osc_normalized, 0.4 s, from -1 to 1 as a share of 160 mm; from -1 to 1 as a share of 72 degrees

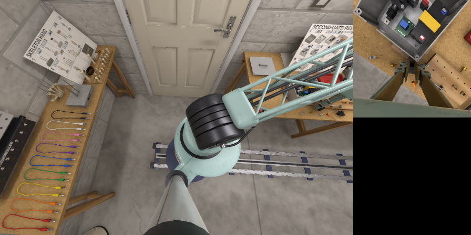R -397 -804 849, 0 0 -100, -31 -95 0, 17. Base. Head -45 69. Camera 20 170 1627, 26 -26 -93, -71 -71 0

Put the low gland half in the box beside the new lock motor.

[0.000, -0.001, 0.029, 0.000, 0.000, 0.000, 1.00, 0.000, 0.000, 0.000, 0.000, 0.000]
